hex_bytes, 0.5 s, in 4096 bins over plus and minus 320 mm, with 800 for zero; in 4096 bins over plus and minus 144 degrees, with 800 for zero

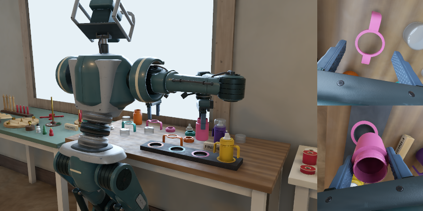R 196 328 1203, 0 100 0, 4 0 100, 57. L -30 399 1681, 1 100 1, -53 1 -85, 82. Base. Camera 483, 0 19 98, 100 0 0

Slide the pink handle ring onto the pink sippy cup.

8157BC90B7FF8007F889A80080080080080080040C800800800
